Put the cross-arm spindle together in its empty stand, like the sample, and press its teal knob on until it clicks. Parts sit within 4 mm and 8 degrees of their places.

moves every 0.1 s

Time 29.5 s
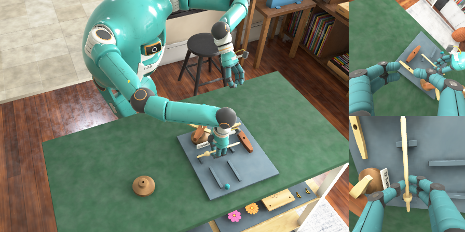C548 R542753440496599515536515408002t500490645i512510647m488510647e474700455 L565719495532577445447466422024t500521630i512480631m488480631e576681596

R501488500
R501490500
R500494500
hold
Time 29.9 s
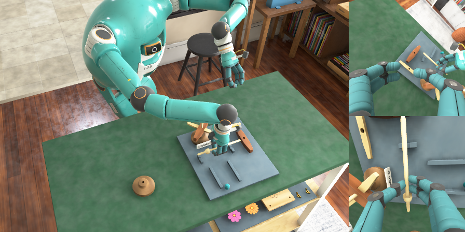C548 R542750440496599515536516408002t500490645i512510647m488510647e474697455 L565719495532577445447466422024t500521630i512480631m488480631e576681596

hold
hold
B501502495
B503508482
B506515465
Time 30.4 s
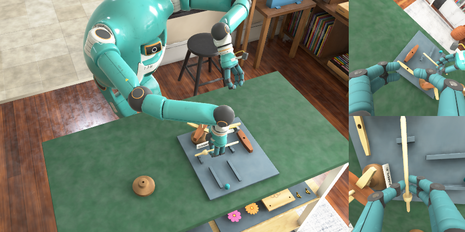C548 R539750438497599515533516407002t500490645i512510647m488510647e472697455 L564719492530577443444466424024t500521630i512480631m488480631e577681594

L501500501500500501500 B510521451
B512525442
B513526439
B511524444
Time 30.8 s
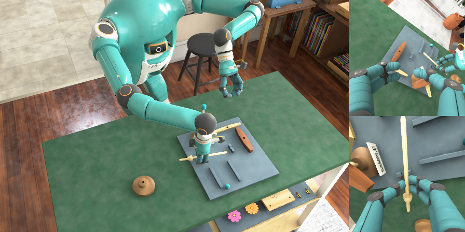C548 R524750429499599516516515403002t500490645i512510647m488510647e461698457 L558719478519577439432466435024t500521630i512480631m488480631e588681577

L500500500 B509519455
B506512471
hold
hold
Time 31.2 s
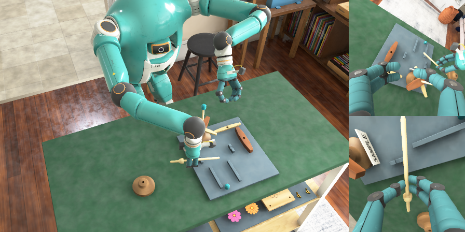C548 R517750426500599516509516402002t500490645i512510647m488510647e456698460 L555719473515577438427466440024t500521630i512480631m488480631e593681567

hold
hold
hold
hold
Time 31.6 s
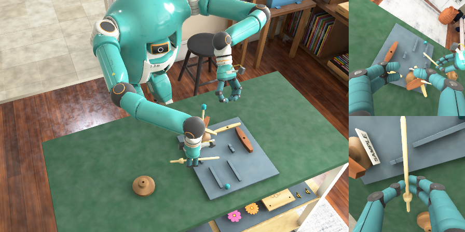C548 R517750426500599516509516402002t500490645i512510647m488510647e456698460 L555719473515577438428466440024t500521630i512480631m488480631e593681567

hold
hold
R497499499498501498500
R494498498495503495500
R490497497493505491500
